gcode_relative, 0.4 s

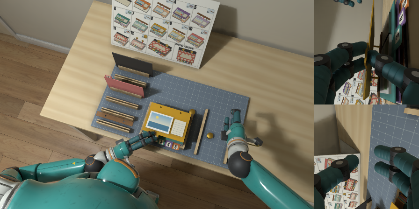R 466 -297 966, 76 11 -64, -63 -10 -77, 19, tips 0 -18 146, 12 17 147, -12 17 146. L 319 -49 908, 68 -73 4, 0 -6 -100, 0, tips 0 7 145, 12 -6 146, -12 -5 146. Base. Camera 165 -121 1839, 29 10 -95, 31 -95 0

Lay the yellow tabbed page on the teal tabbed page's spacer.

T1 G91 G1 X0.0 Y0.0 Z0.0 A0.0 B0.0 C0.0 S18.8
T2 G91 G1 X-0.3 Y-0.2 Z-9.4
T2 M100 (index) 0.0 1.5 -1.7
